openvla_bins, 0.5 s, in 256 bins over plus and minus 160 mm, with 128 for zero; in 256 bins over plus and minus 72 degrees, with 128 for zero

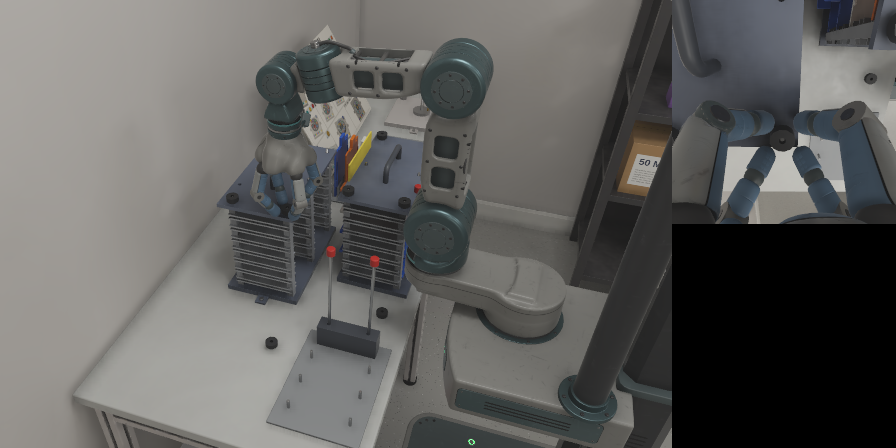R -92 -37 1185, -1 79 62, 45 56 -70, 33, tips 0 -26 157, 26 0 157, 0 26 157, -26 0 157. Base. Camera 951, 1 -79 -62

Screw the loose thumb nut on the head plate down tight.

128 128 128 128 128 128 27 128 134 128 122 128 128 128 122 128 131 128 128 128 128 128
